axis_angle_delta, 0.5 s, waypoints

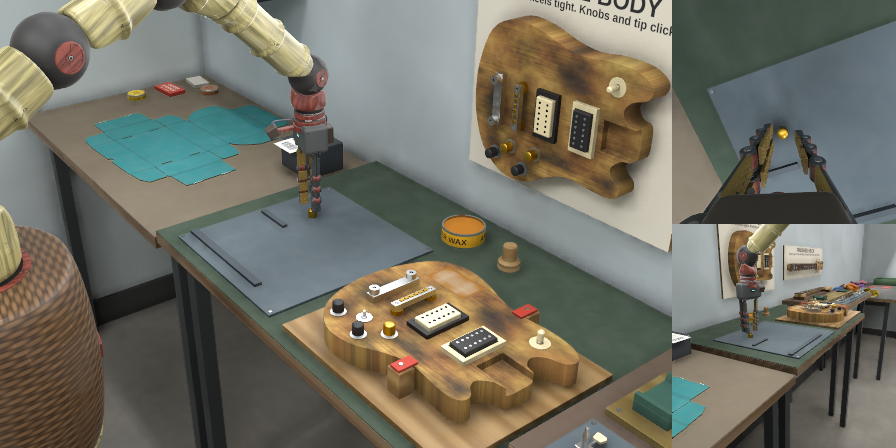R 730 273 872, 0 0 -100, -13 -99 0, 34. Base. Camera 60 -1233 1695, 38 79 -47, 90 -44 -2

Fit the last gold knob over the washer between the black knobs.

position: 0.0 0.1 -2.1; rotation: -0.18 0.96 0.21 0.1
base: 0.0 0.0 0.0
